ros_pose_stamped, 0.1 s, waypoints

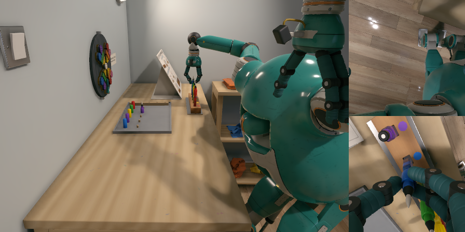R 129 -681 130, 0 -2 -100, -77 64 -1, 6, tips 0 -13 145, 12 9 146, -12 11 147. L 242 285 310, 0 0 -100, 0 -100 0, 126, tips 0 75 145, 12 -74 147, -12 -74 147. Base. Camera 580 645 441, -23 -91 -35, -97 25 0
right_pose: {position: {x: 0.1290, y: -0.6809, z: 0.1296}, orientation: {x: 0.424, y: -0.906, z: 0.006, w: 0.005}}
right_gripper: {position: 0.0057}
right_thumb: {thumb_x: 0.0000, thumb_y: -0.0131, thumb_z: 0.1452}
right_index: {index_x: 0.0115, index_y: 0.0090, index_z: 0.1462}
right_middle: {middle_x: -0.0115, middle_y: 0.0105, middle_z: 0.1465}
left_pose: {position: {x: 0.2422, y: 0.2851, z: 0.3098}, orientation: {x: 1.000, y: 0.000, z: 0.000, w: 0.000}}
left_gripper: {position: 0.1261}
left_thumb: {thumb_x: 0.0000, thumb_y: 0.0751, thumb_z: 0.1454}
left_index: {index_x: 0.0115, index_y: -0.0740, index_z: 0.1466}
left_middle: {middle_x: -0.0115, middle_y: -0.0740, middle_z: 0.1466}
base: {forward: 0.0000, left: 0.0000, turn_left: 0.000}

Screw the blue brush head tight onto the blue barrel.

right_pose: {position: {x: 0.1288, y: -0.6817, z: 0.1295}, orientation: {x: 0.294, y: -0.956, z: 0.009, w: 0.007}}
right_gripper: {position: 0.0000}
right_thumb: {thumb_x: 0.0000, thumb_y: 0.0020, thumb_z: 0.1383}
right_index: {index_x: 0.0115, index_y: -0.0021, index_z: 0.1413}
right_middle: {middle_x: -0.0115, middle_y: -0.0018, middle_z: 0.1412}
left_pose: {position: {x: 0.2420, y: 0.2849, z: 0.3095}, orientation: {x: 1.000, y: 0.000, z: 0.000, w: 0.000}}
base: {forward: 0.0002, left: 0.0003, turn_left: 0.001}
